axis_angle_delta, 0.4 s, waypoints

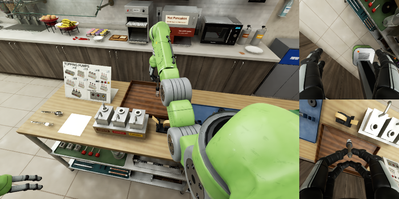R 593 -449 346, 0 0 -100, 38 93 0, 5, tips 19 -9 146, 18 13 146, -18 5 145, -18 -5 145. L 470 317 189, 0 0 -100, 0 -100 0, 126, tips 18 74 147, 18 -74 147, -18 -74 147, -18 74 147. Base. Head -35 45. Camera 101 -48 805, 58 -41 -71, -57 -82 0

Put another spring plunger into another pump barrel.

right position: 4.9 13.9 0.0; rotation: 0.01 -0.03 1.00 13.9; gripper: 0.0; thumb: 0.0 2.2 -1.2; index: 0.0 -3.3 -1.9; middle: 0.0 -3.0 -2.0; ring: 0.0 3.0 -2.0
left position: 0.0 0.1 0.0
base: 0.0 0.0 0.0
